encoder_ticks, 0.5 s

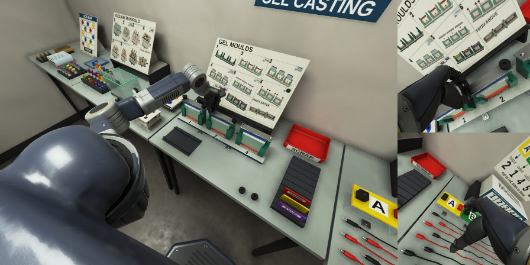R joints 80 66 -63 111 62 -87 17, 452 -359 203, 0 0 -100, 100 0 0, 96, tips 15 -12 123, 21 106 124, 4 106 125, -13 107 122, -28 104 102. L joints 61 73 -78 82 59 -64 19, 591 344 131, -1 1 -100, -100 2 1, 16, tips 17 -29 124, 23 -61 125, 5 -60 124, -10 -40 63, -21 -40 56. Torso joints 558. Base. Head 37 49. Camera 95 47 616, 52 40 -75, 60 -80 0
2962,2797,1330,3313,2751,1058,2243,96,15,-12,123,21,106,124,4,106,125,-13,107,122,-28,104,102,2740,2874,1166,2984,2723,1316,2259,16,17,-29,124,23,-61,125,5,-60,124,-10,-40,63,-21,-40,56,558,0,0,2048,2470,2602

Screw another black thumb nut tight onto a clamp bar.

2961,2797,1330,3313,2750,1058,2243,96,15,-12,123,21,106,124,4,106,125,-13,107,122,-28,104,102,2744,2871,1177,2965,2776,1328,2159,1,17,-59,112,21,-46,120,5,-46,119,-10,-41,57,-21,-41,53,558,0,0,2048,2470,2602
